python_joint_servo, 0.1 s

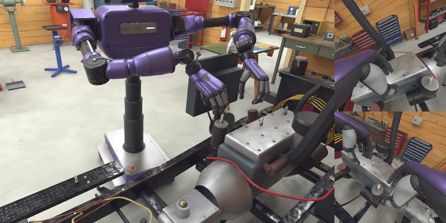R joints 80 8 -78 89 55 -65 63, 757 214 1016, -13 27 -95, 91 41 0, 66, tips 26 36 218, 37 128 220, 7 128 219, -22 129 212, -48 132 191. L joints 115 69 -120 115 61 -52 77, 774 471 1021, 7 -22 -97, -97 -25 -1, 66, tips 26 -36 218, 37 -128 219, 7 -128 219, -22 -129 213, -48 -132 191. Torso joints 492. Camera 1799 -674 1677, -77 43 -47, 46 88 5
right.servo_j([1.396, 0.145, -1.363, 1.547, 0.957, -1.143, 1.098])
right.gripper.move(0.066)
right.move_thumb(0.026, 0.036, 0.218)
right.move_index(0.037, 0.128, 0.220)
right.move_middle(0.007, 0.128, 0.219)
right.move_ring(-0.022, 0.129, 0.212)
right.move_little(-0.048, 0.132, 0.191)
left.servo_j([2.006, 1.201, -2.089, 2.006, 1.059, -0.907, 1.345])
left.gripper.move(0.066)
left.move_thumb(0.026, -0.036, 0.218)
left.move_index(0.037, -0.128, 0.219)
left.move_middle(0.007, -0.128, 0.219)
left.move_ring(-0.022, -0.129, 0.213)
left.move_little(-0.048, -0.132, 0.191)
torso.move(0.492)

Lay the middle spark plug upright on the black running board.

right.servo_j([1.384, 0.083, -1.363, 1.477, 0.916, -1.100, 1.091])
right.move_thumb(0.026, 0.035, 0.218)
right.move_index(0.036, 0.127, 0.220)
right.move_middle(0.007, 0.128, 0.220)
left.servo_j([2.001, 1.281, -2.074, 1.961, 1.143, -0.824, 1.182])
left.move_middle(0.007, -0.127, 0.219)
